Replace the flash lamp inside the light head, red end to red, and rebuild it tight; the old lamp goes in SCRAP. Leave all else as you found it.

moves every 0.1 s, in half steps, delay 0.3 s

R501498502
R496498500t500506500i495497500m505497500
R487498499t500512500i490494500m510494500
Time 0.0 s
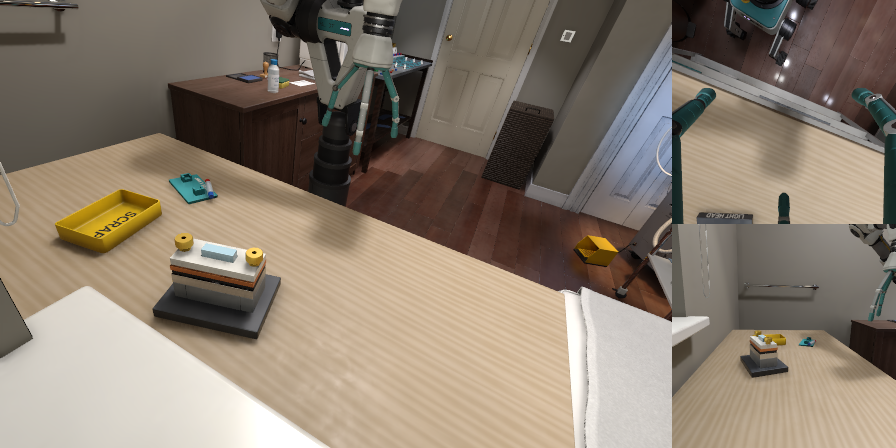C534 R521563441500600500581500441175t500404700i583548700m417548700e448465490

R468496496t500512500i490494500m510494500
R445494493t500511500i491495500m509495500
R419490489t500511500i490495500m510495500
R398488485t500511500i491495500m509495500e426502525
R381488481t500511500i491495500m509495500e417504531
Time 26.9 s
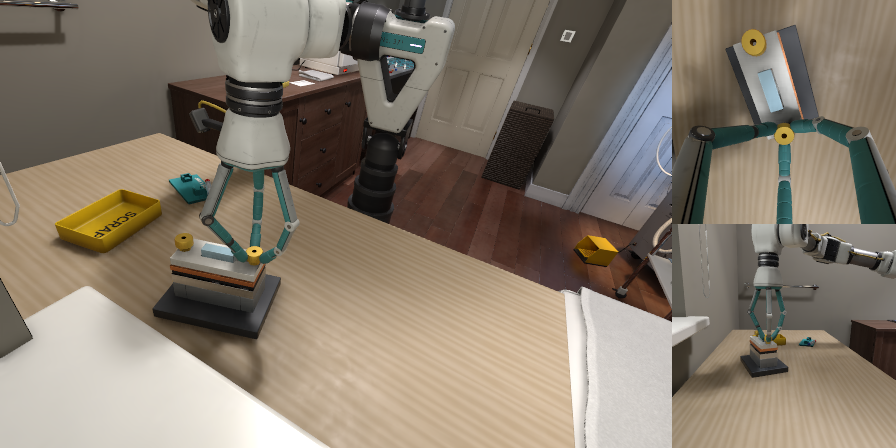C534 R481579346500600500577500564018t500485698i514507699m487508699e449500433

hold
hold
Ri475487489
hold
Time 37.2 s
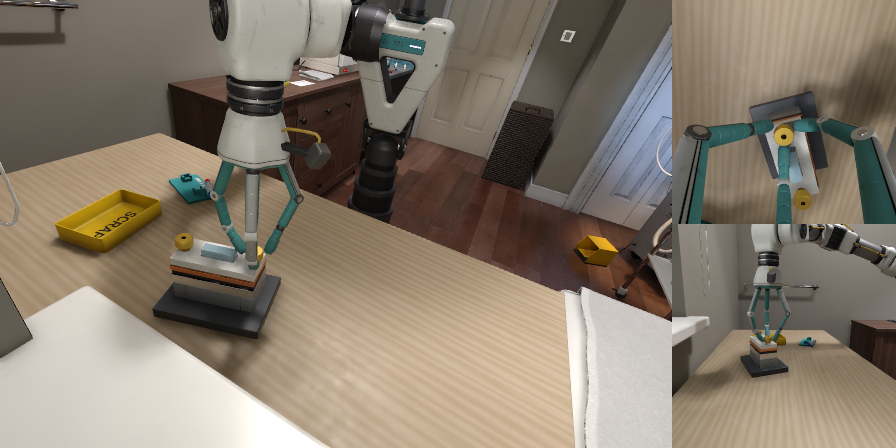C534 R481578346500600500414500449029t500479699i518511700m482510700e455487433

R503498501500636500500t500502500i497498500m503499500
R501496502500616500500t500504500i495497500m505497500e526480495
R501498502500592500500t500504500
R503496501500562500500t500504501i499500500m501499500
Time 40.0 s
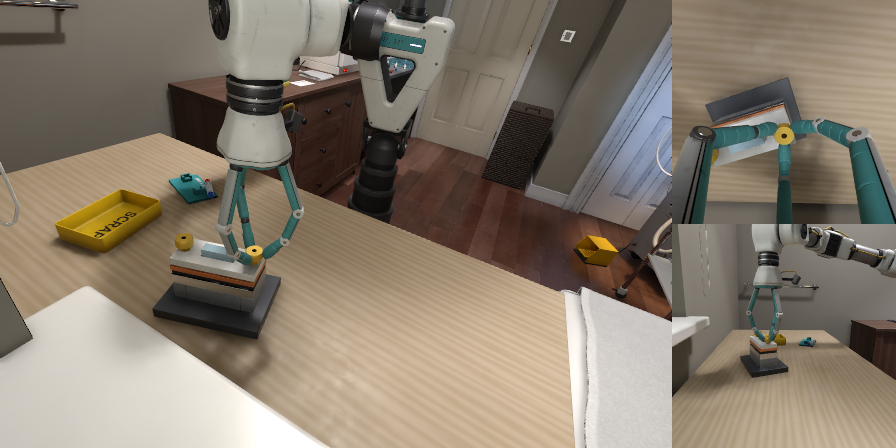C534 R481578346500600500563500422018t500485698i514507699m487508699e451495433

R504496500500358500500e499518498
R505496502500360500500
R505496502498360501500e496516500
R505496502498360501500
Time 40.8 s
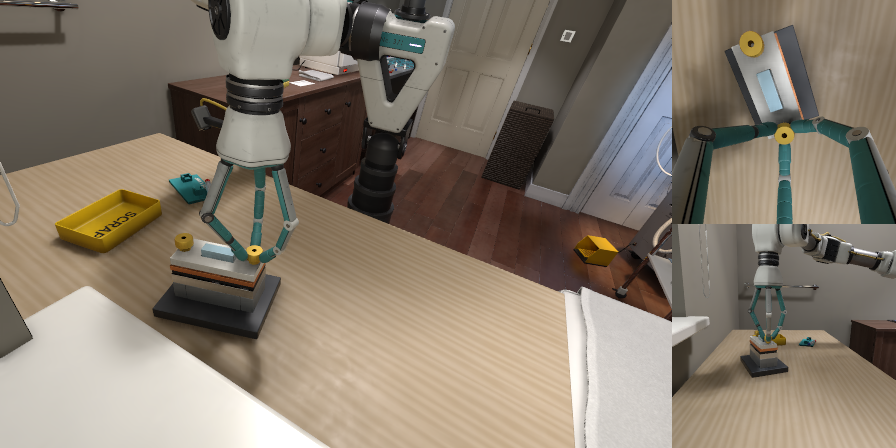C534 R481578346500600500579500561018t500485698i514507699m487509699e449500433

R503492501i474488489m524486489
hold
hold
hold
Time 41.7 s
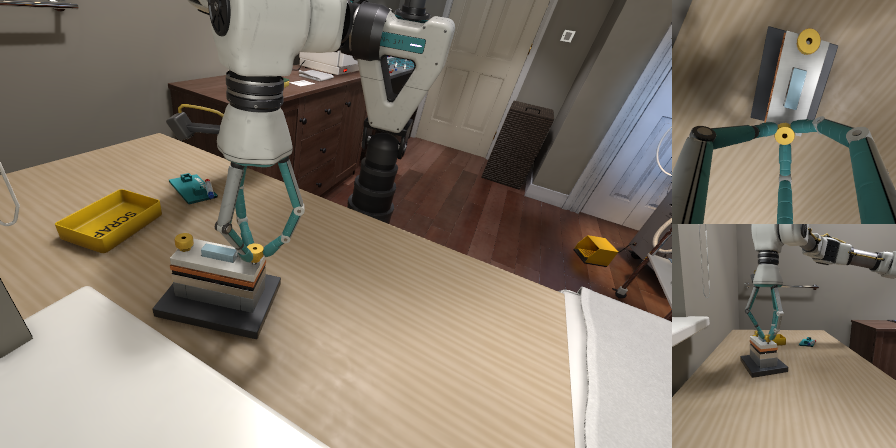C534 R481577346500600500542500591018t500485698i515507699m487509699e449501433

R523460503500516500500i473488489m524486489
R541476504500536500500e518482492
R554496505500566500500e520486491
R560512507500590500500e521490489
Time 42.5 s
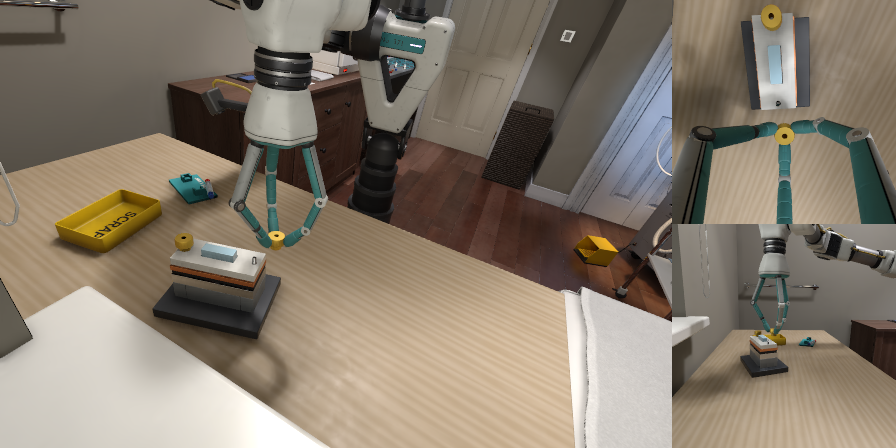C534 R490572347501600500572500569018t500485698i514508699m487509699e452497432

R551540507502626499500e526504485
R548544506500626500500e524508485
R545546505500626500500e524508485
R544548505500628500500e524510485
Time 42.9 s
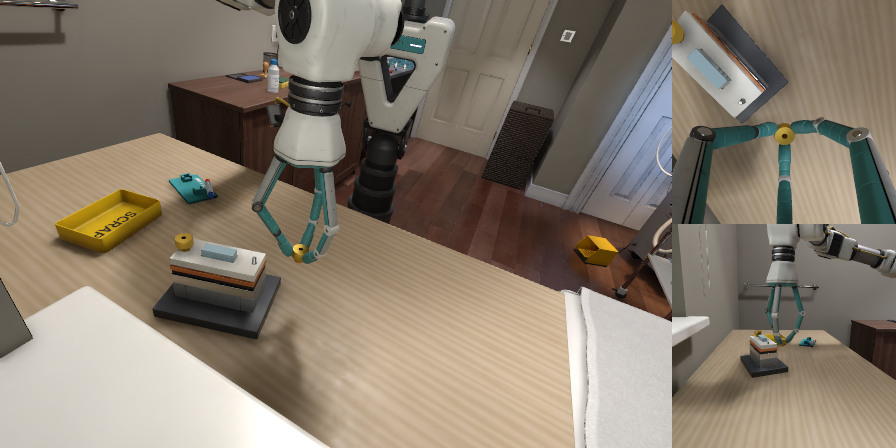C534 R498577348500600500600500508018t500485698i514508699m487509699e456496430

R537552506500628500500e524510485
R535552505500626500500e524512485
R530556505500616500500e522516486
R523558503500604500500e521520487
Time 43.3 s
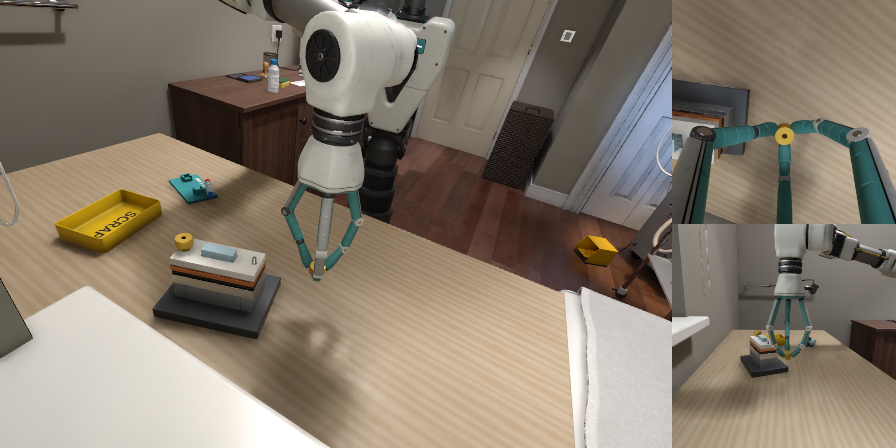C534 R505585349500600500582500442018t500485698i514508699m487509699e460497428

R519556503499576498500e516522487
R510550502499550498500
R505540502500526500500
R504530500
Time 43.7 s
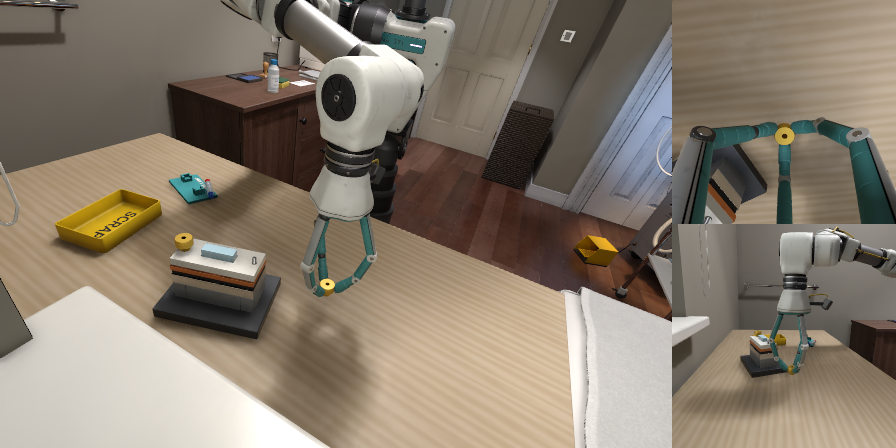C534 R509595349500600500532500405018t500485698i514508699m487509699e463498426

hold
R503506503
hold
hold
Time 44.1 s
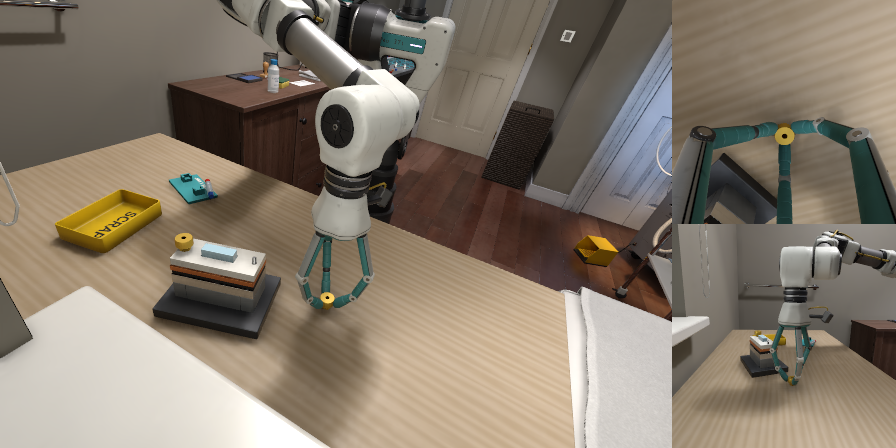C534 R510602349500600500516500401018t500485698i514508699m487509699e465501425

hold
R503498501
Rt500516495i474487489m526487489
hold
R503500501
hold
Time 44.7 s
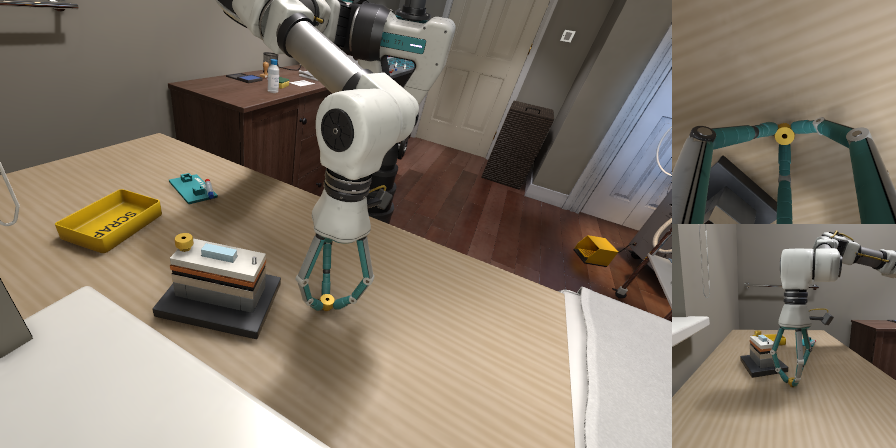C534 R510602349500600500516500401018t500485698i514508699m487509699e465502425

hold
hold
Rt500512496i480490492m519490492
Rt500504499i493497498m507496498
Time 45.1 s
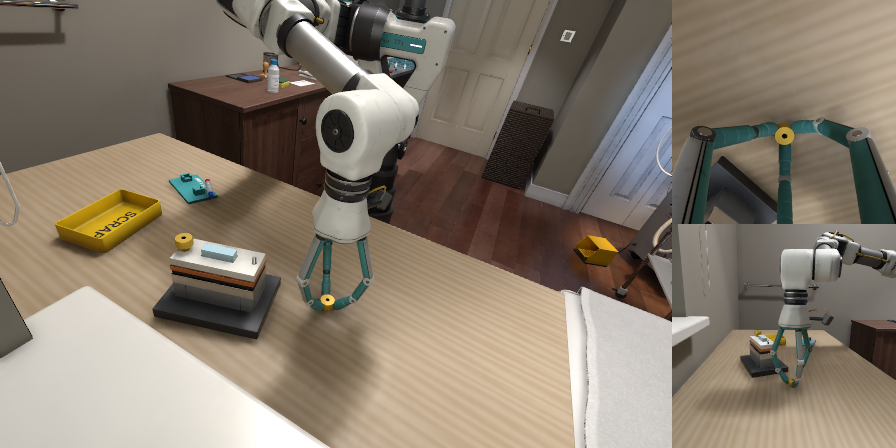C534 R510603349500600500516500401018t500485698i514508699m487509699e465502425

Rt500499500i501500500m499500500
Rt500499500i501501500m499501500
Rt500498500i501501500m499501500
Rt500498500i501501500m499501500
Rt500497500i503502500m497502500
Rt500498500
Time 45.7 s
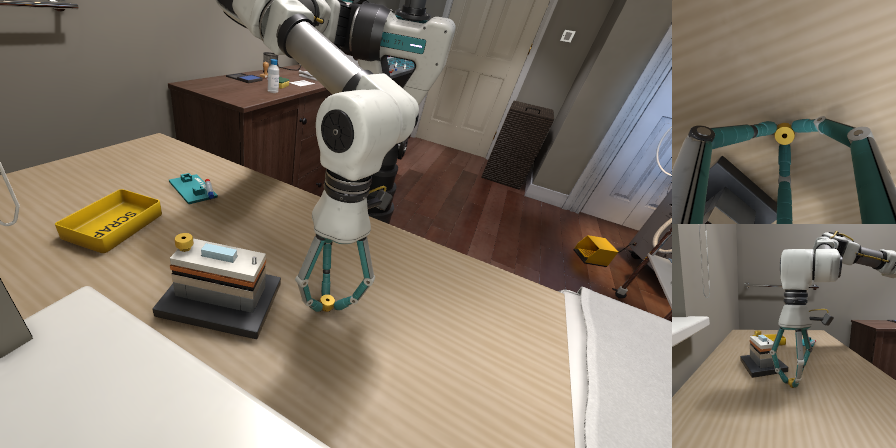C534 R510602349500600500516500401022t500483699i516508700m485510700e465502425

Rt500498501m497501500
hold
R503496501t500498501
R503488501t500499500
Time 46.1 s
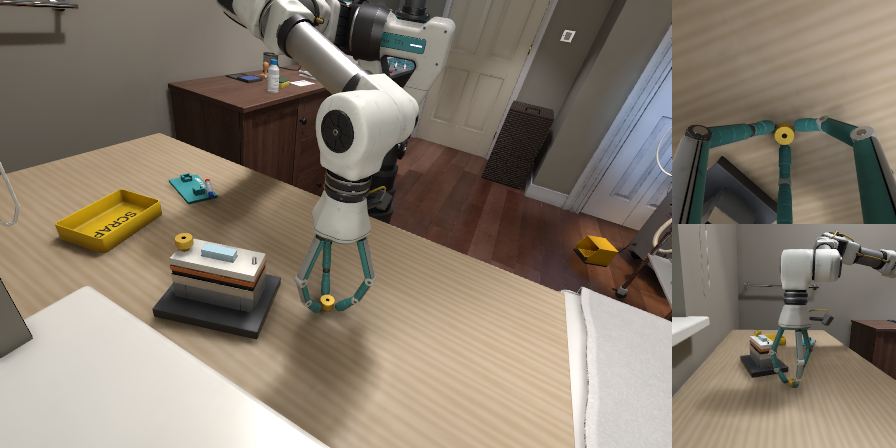C534 R510603349500600500516500401029t500480699i519510700m482512700e465502425

R503474501500502500500
R501450502500504500500
R496428502500512500500
R486410502500534500500e493452514
R472402501500560500500e491442519
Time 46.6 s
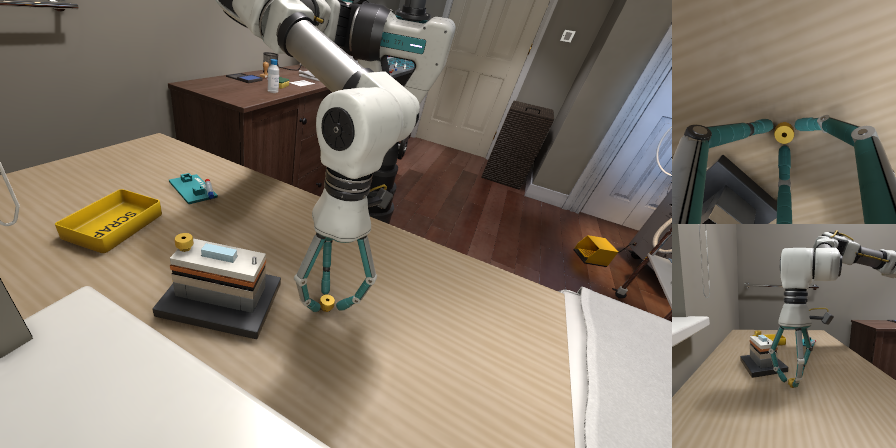C534 R510601349500600500516500401031t500478700i519511700m481512700e465502425

R456404503500590500500e490436522
R439410504500612500500
R424422504500624500500
R413434504502630499500e477456527
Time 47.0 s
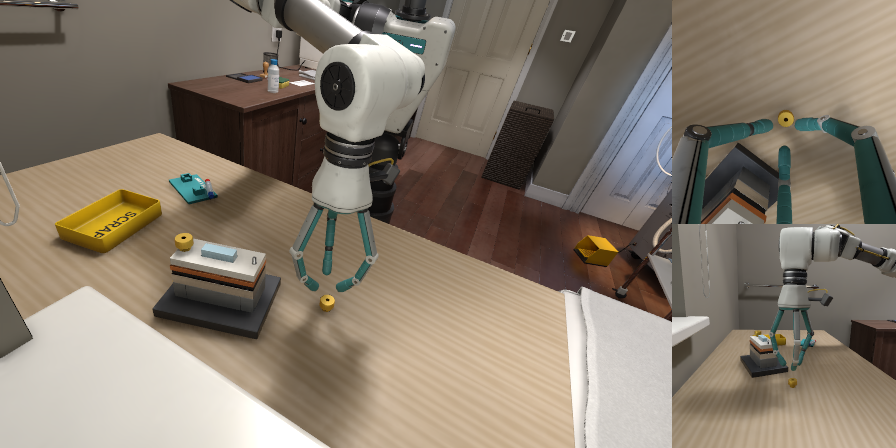C534 R508589349501600500501500400031t500478699i519511700m481512700e463494427

R405446506502632499500e477460527
R400454505503634501500e480466526
R396462505501634502500e480472524
R396470505501634502500e481480521
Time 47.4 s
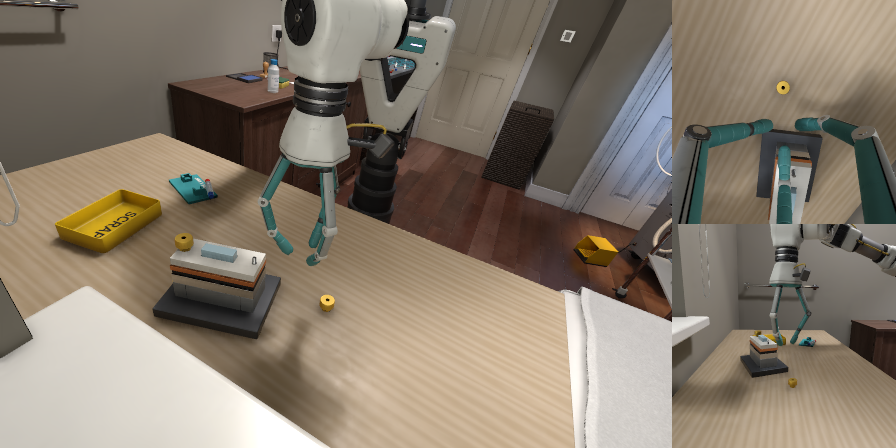C534 R497576349501600499440500420031t500478699i519511700m481512700e459485432

R391478505500634500500e478484520
R392484507500632500500e481488517
R396488505500630500500e484494513
R403494506501622502500e492498506
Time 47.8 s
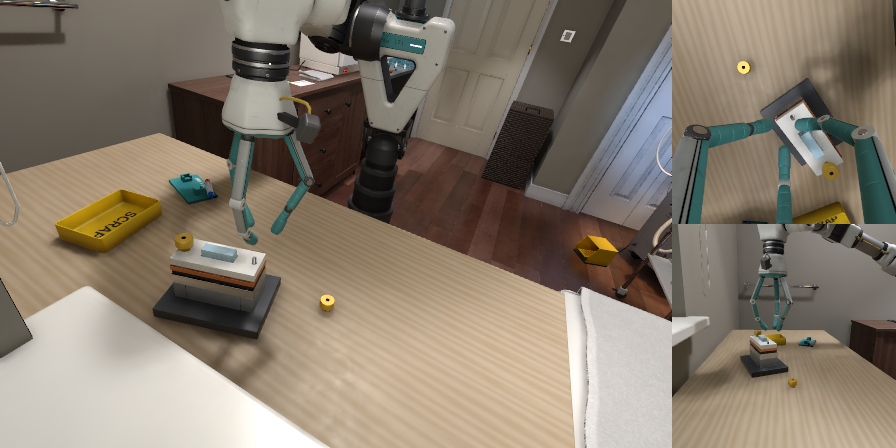C534 R480570349500600500402500482031t500478699i519511700m481512700e455479437

R422496505501598502500e493502503
R445496504501572502500e496506500
R468496502501542502500e499508498
Re505506496
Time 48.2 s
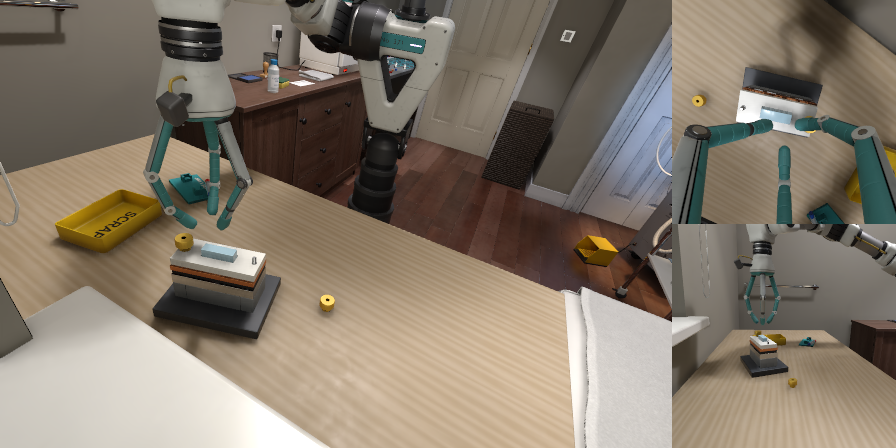C534 R463568350501600500414501551031t500478699i519511700m481512700e452477440

R498498501
hold
hold
hold
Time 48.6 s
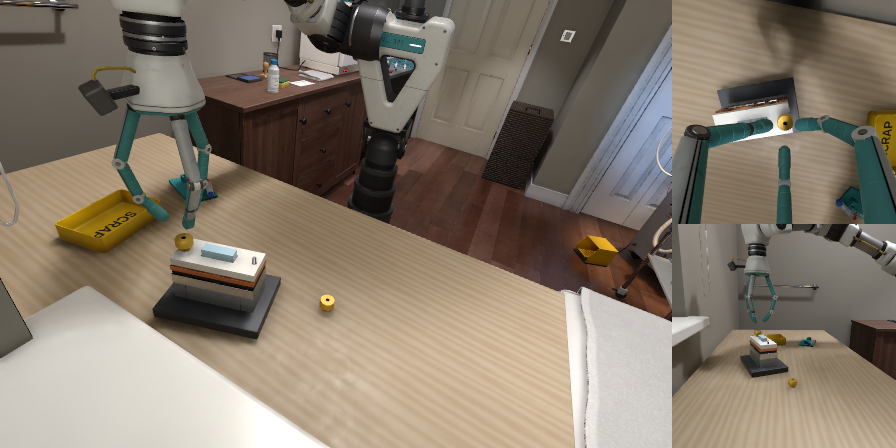C534 R455568350501600500434500575031t500478699i519511700m481512700e452476440

R503508503498500501500
R502520504
R502540504
R502552504
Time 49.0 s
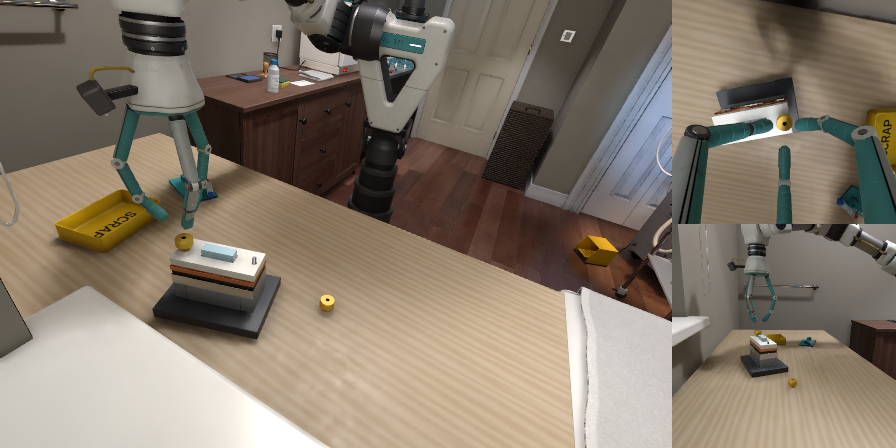C534 R455568350500600500435500576031t500478699i519511700m481512700e452476440

R503552503
R503540501t500503500i497499500m503498500
R503524503t500505500i495498500m505497500
R503510501t500505500i495497500m505497500
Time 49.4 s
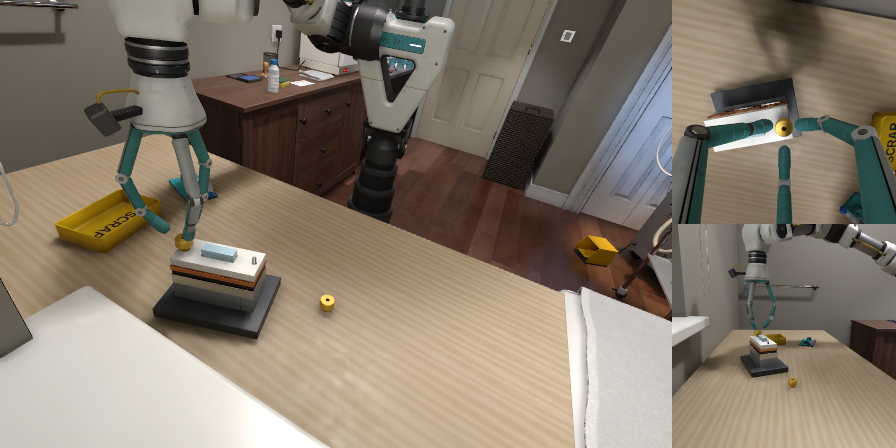C534 R455575350500600500435500576031t500478699i519511700m481512700e451478440

R503504501t500505500i495497500m505497500
R503500501500498500500t500501500i499499500m501499500
R503500501500492500500t500508497i489494495m511493495
R503500501500484500500t500516494i479488491m522487491
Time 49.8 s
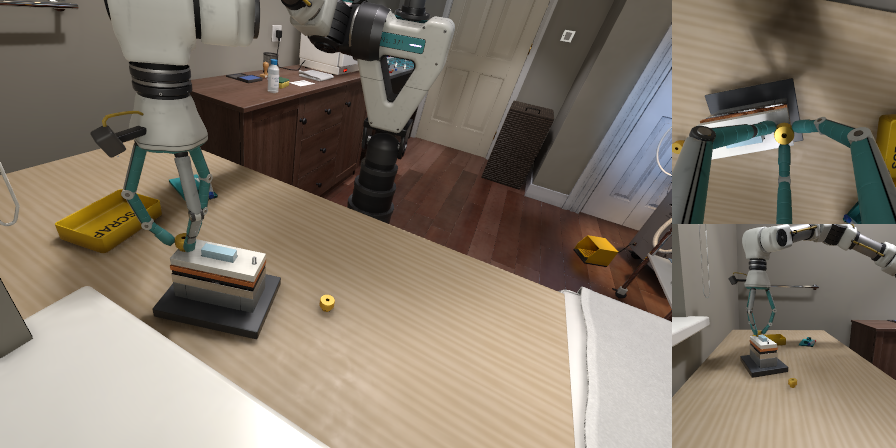C534 R455579350500600500435500576022t500483700i515509700m485509700e450480439

R503500501500472500500t500522491i472484487m529483486
R503498503500460500500t500521492i474484488m529484487
R503498503500450500500i474483488
R502498504500446500500e480528500
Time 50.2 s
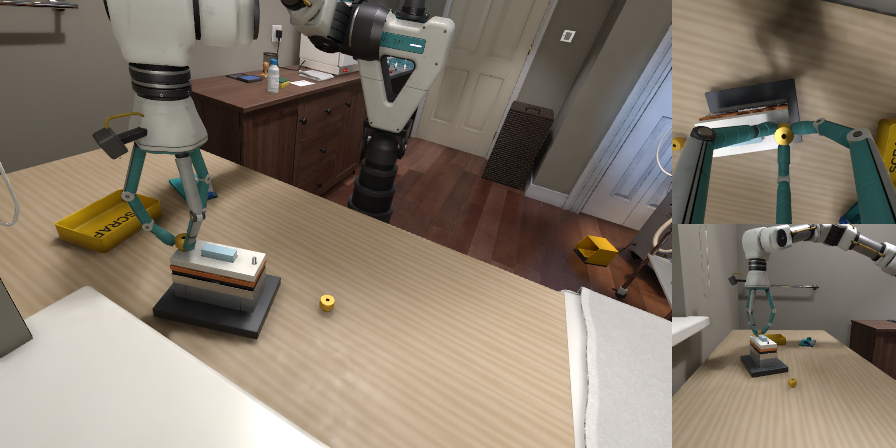C534 R455579350500600500431500573019t500485699i513509699m486508699e450481439

R502498504500458500500m528485487
hold
hold
R503498501
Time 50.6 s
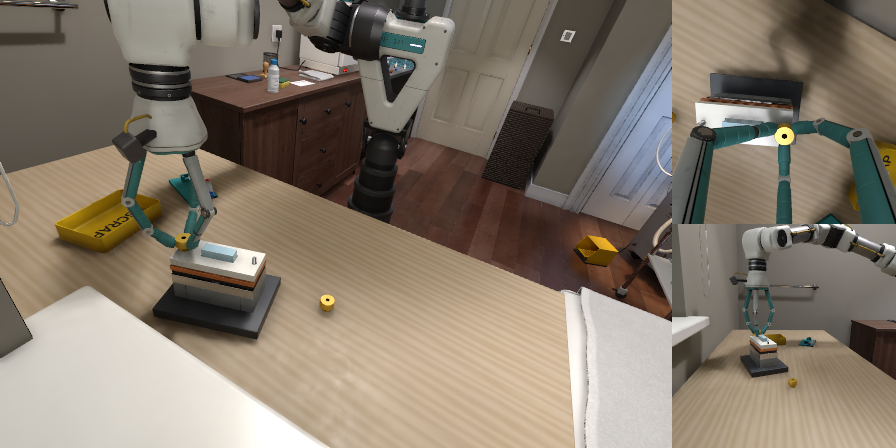C534 R455579350500600500415500552018t500485698i513508699m486508699e448483440

hold
hold
R503498501498478501500t500519493i474485488m526485488
R503498501498450501500
R501498502501416502500t500518494i475485489m526486489
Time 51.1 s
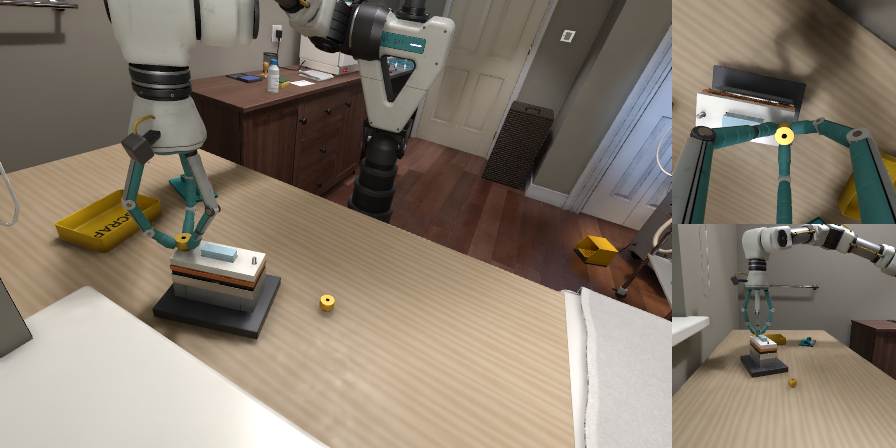C534 R455579350500600500411500546018t500485698i514508699m487508699e447484440

R501498502501390502500e488526498
R501498502501374502500i476485489m525487489
R501498502500366500500
R501498502500362500500t500518494e486528502
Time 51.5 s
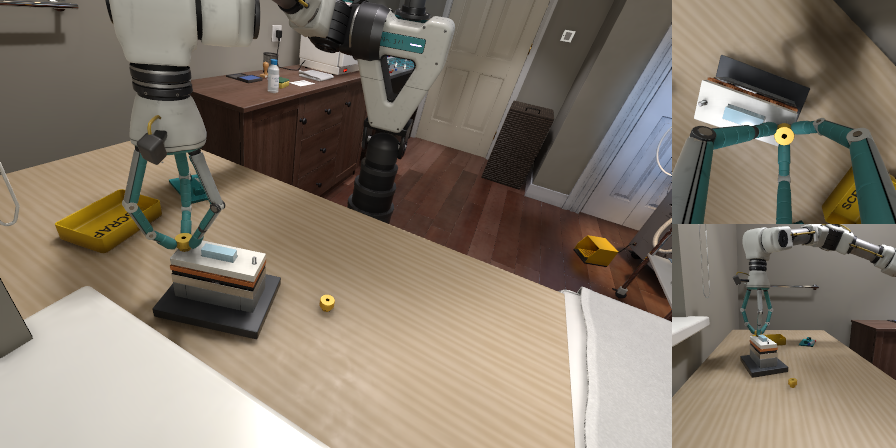C534 R455579350500600499403500525018t500485698i513508699m486508699e445486440

R503498501500360500500
R503498501500360500500e490524502
R503498501500360500500
R503498501500360500500e492524501
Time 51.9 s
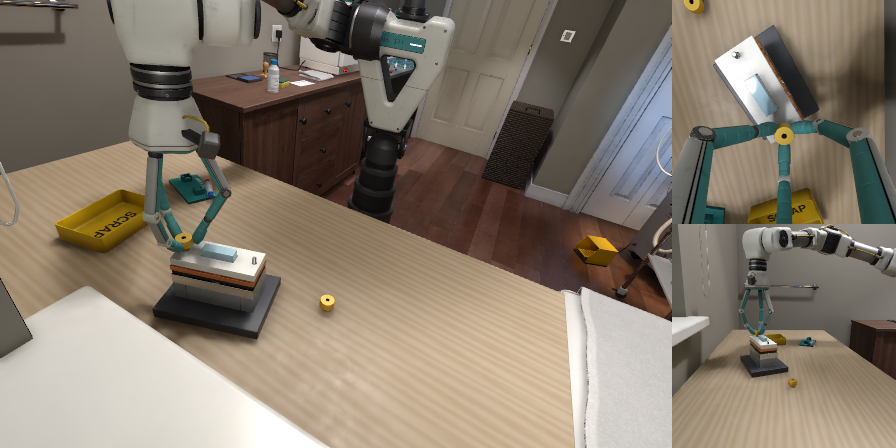C534 R455579350500600500410500456018t500485699i514508699m487508699e443490441

R503498501501362502500
R503498501501362502500e496520500
R503498501500362500500
R503498501500360500500
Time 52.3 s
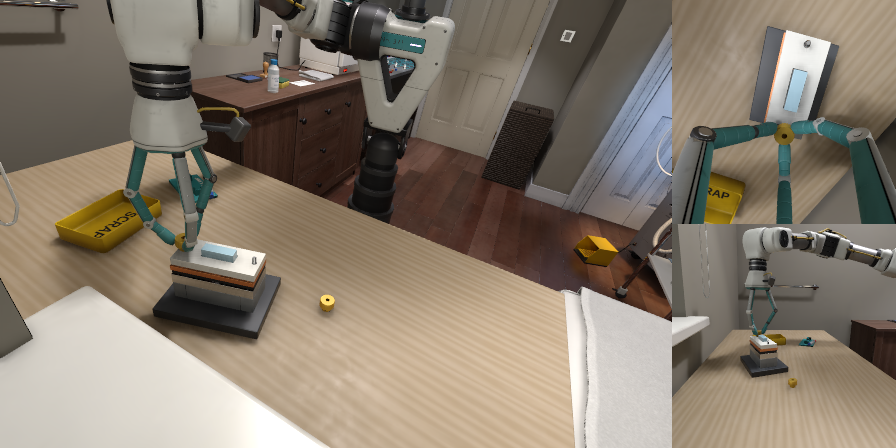C534 R455579350500600500467500406018t500485699i514508699m487508699e441493441

R503498501500360500500e497520497
R503498501500360500500
R503498501501360502500
R503498501499360503500e497518497
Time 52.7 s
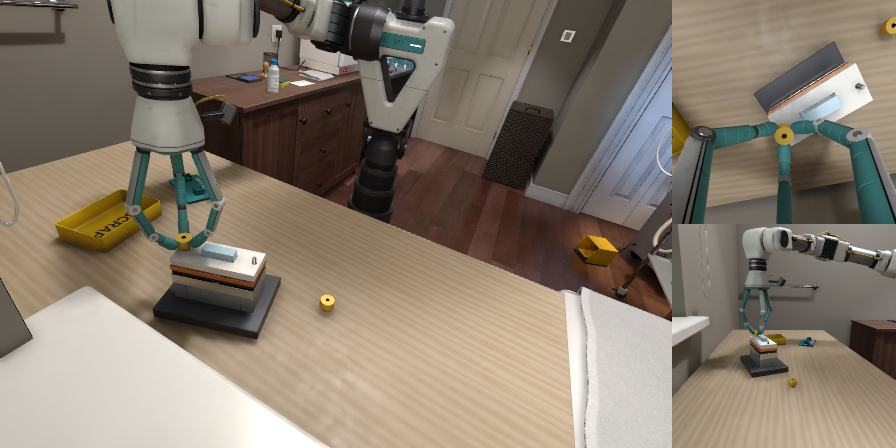C534 R455579350500600500542500409018t500485699i514508699m487508699e439496441

R503498501498360501500
R503498501500362500500e499514498
R503498501500362500500
R503498501501362502500
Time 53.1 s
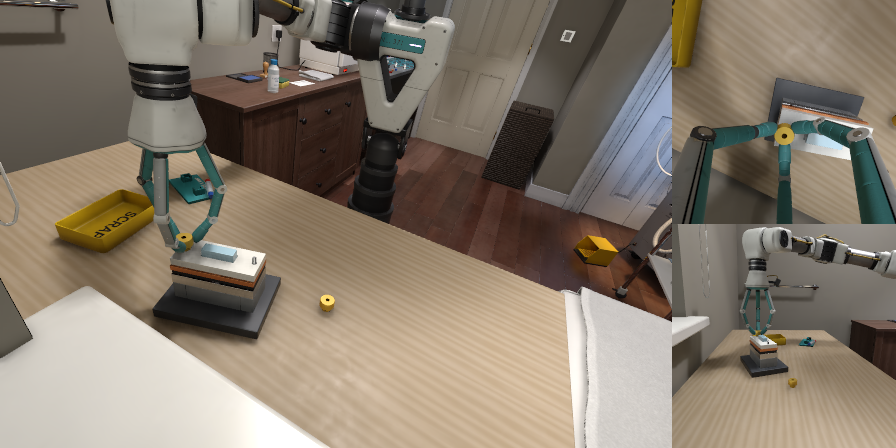C534 R455579350500600500593500464018t500485699i514508699m487509699e439499441

R503498501501360502500e501516497
R503498501501360502500
R503498503500360500500e499514498
R503498503500360500500
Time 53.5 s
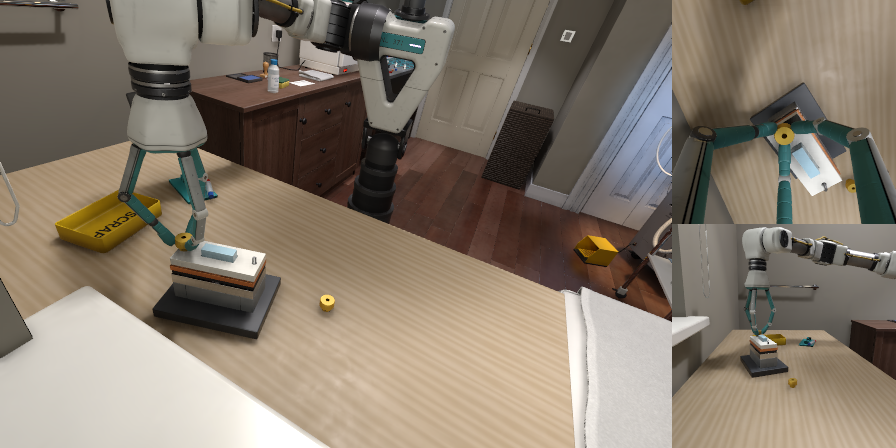C534 R455579350500600500592500539018t500485699i514508699m487509699e438501441

R503498503498368501500e497510499
R503498501498404501500
hold
R503498501500476500500
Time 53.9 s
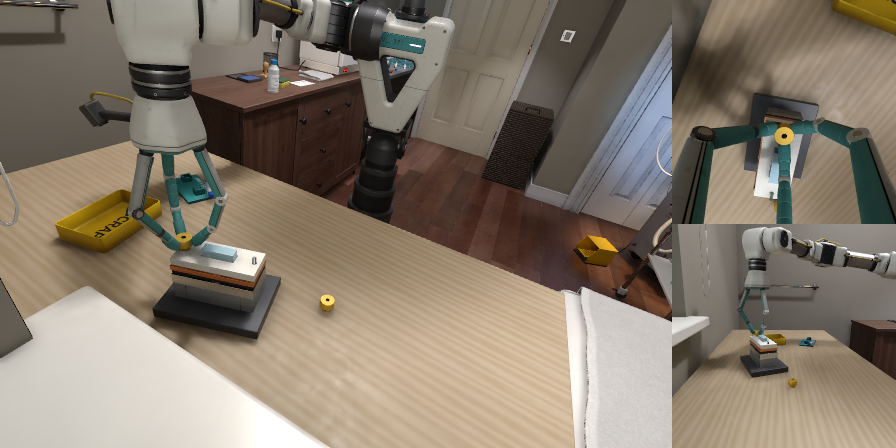C534 R455579350500600500539500592018t500485699i514508699m487508699e438503441

R503498501500492500500
hold
hold
R503498501500504500500t500509497i488493495m513493495
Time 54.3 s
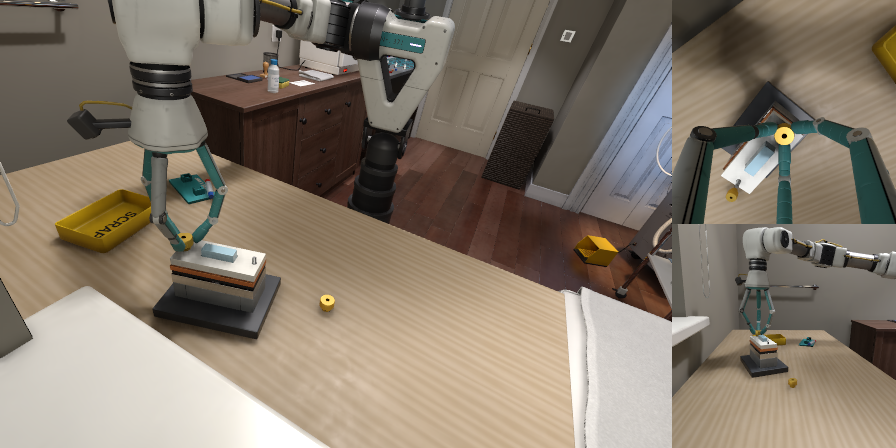C534 R455579350500600499498501600018t500485699i514508699m487509699e437503441

R503498501500510500500t500501500i500500501m500500501
R503498501500522500500t500499500i501500500m499500500
R503498503500540500500t500498500i501501500m499500500
R502498504500574500500t500498499i501501499m498500499
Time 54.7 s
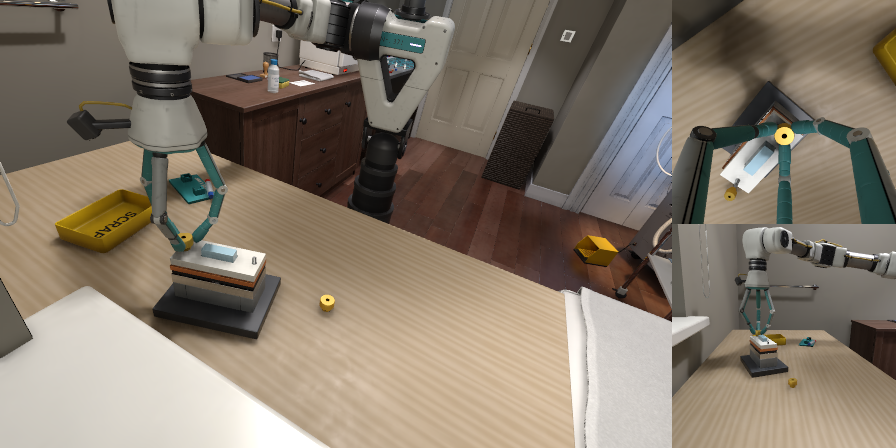C534 R455579350500600500498500600019t500485699i514508699m486509699e437503441

R501498502500606500500t500498500i501501500m498501500e504494498
R503496501500630500500t500498500i501501500m498501500
R503496501500640500500t500499500e507486497
R503496501500644500500t500499500i501501500m499500500
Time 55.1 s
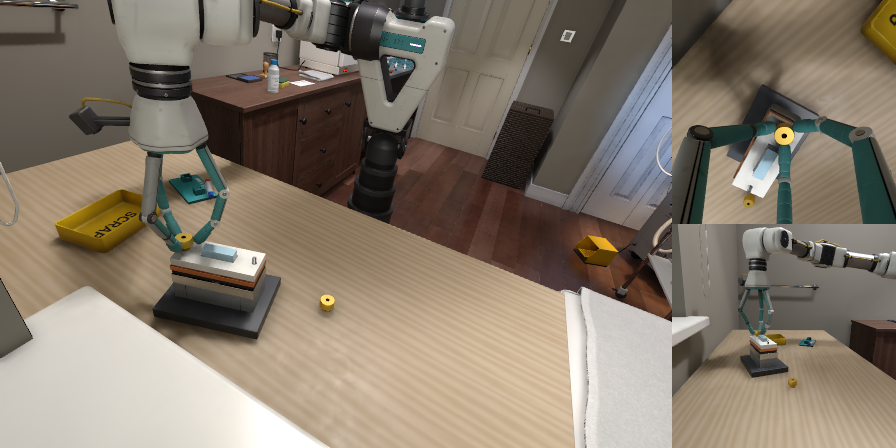C534 R455579350500600500525500597024t500482698i516509699m484510699e437503441

R503496501500646500500t500499501m499500500
R503498501500646500500m499500500e507490497
R503498501500646500500i501500500m499500500
R503498501500646500500t500499500
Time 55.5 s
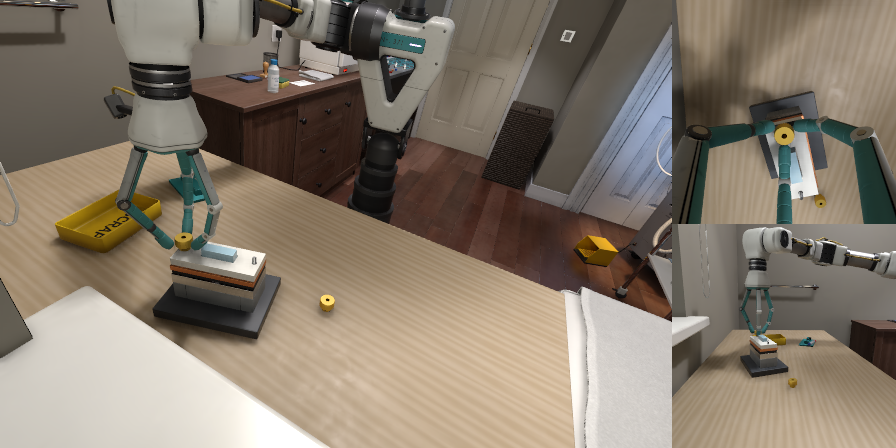C534 R455579350500600500585500553027t500480699i518510699m483511699e438501441

R503496503499646498500e506488498
R503496503500646500500
R503496503500646500500e508484499
R504498500500646500500
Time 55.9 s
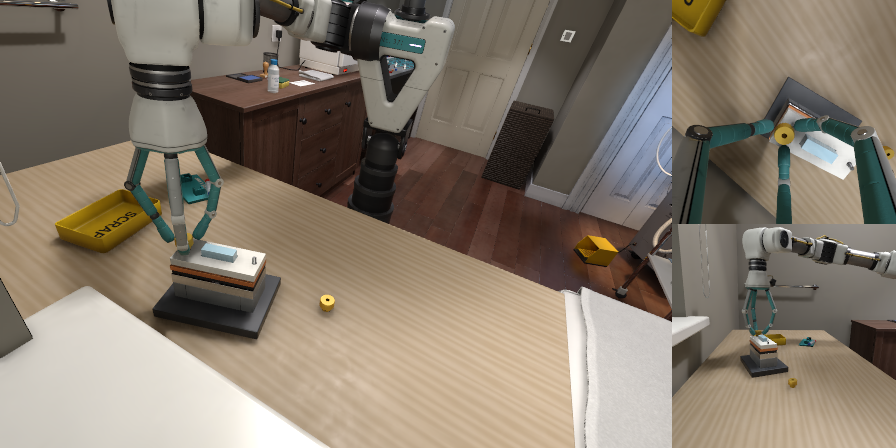C534 R455579350500600500597500475029t500479699i518510699m482511700e438499441

R503498501500646500500e509488496
R503498501499646498500
R501496502499646498500e510482498
R501496502500646500500
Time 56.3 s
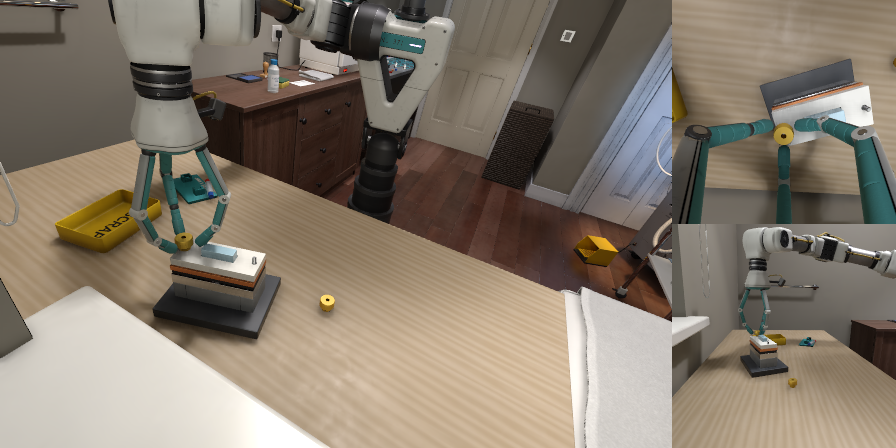C534 R455579350500600500549500413030t500478699i519510699m482511700e439496441

R503496501500646500500
R503498503500646500500e513484495
R503498501500646500500
R503496501500646500500e514480498
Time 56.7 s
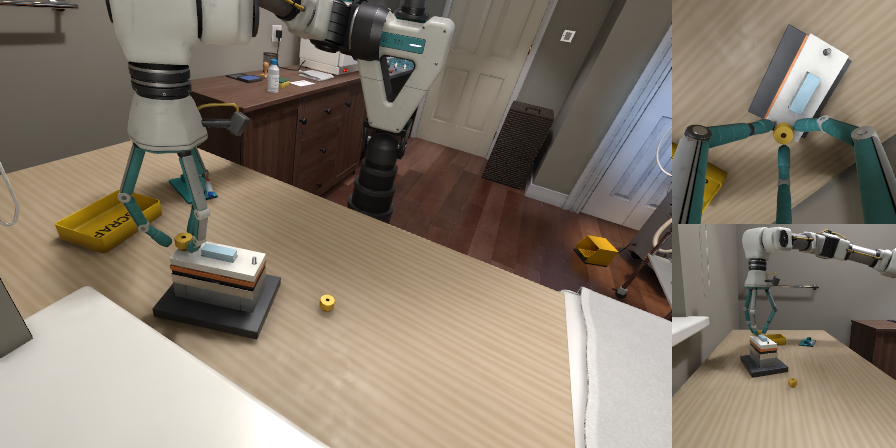C534 R455579350500600500471500404030t500478699i519510699m482511700e441493441

R503498503500646500500
R503496501498646501500e516480496
R503498501500646500500
R503498501499646498500e520480491
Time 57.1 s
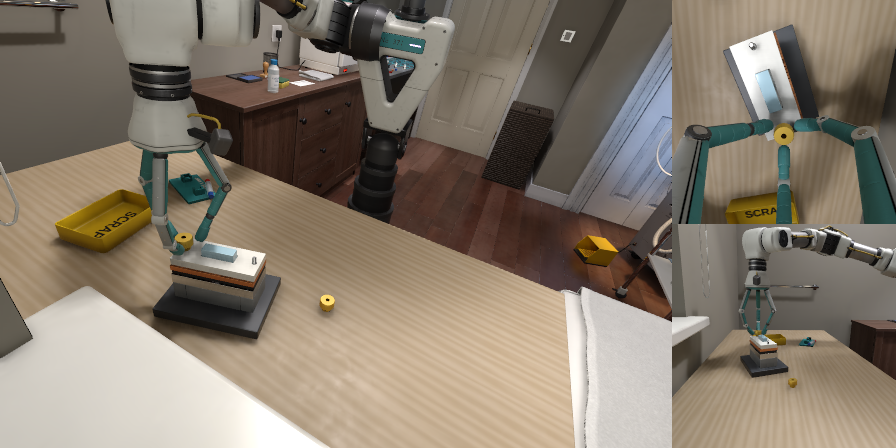C534 R455579350500600500411500455030t500478699i519510699m482511700e443490441

R503498501499642498500t500503500i498499500m503499500
R501496502500622500500t500505500i496498500m504497500
R503496503500594500500t500505500i496498500m504497500
R503496503500564500500t500505500i496498500m504497500
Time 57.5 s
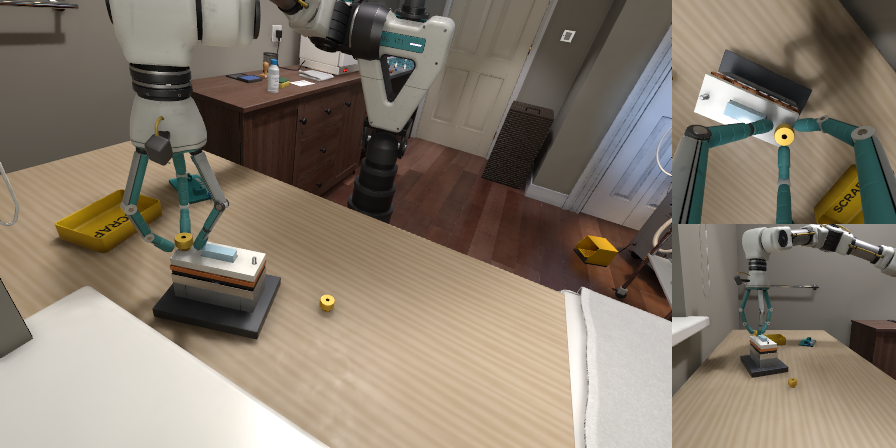C534 R455579350500600500406500534030t500478699i518510699m482511700e445486440

R503496501498540501500t500501500i499500500m502499500
R503498501498516501500t500507497i489494496m510493496
R501498502501496502500t500515495i480489492m519488492e507504495
R501498502501470502500t500519493i475486489m524484489e501510493
